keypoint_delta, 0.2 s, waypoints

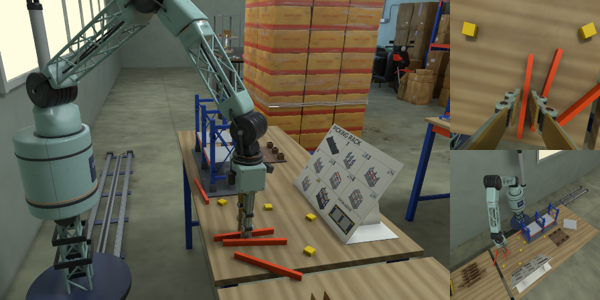R 71 626 901, 0 100 0, 23 0 -97, 23. Base. Camera 658, 0 37 93, 100 -1 0

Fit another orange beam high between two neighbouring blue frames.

R500500500504500480495500521 B500500500
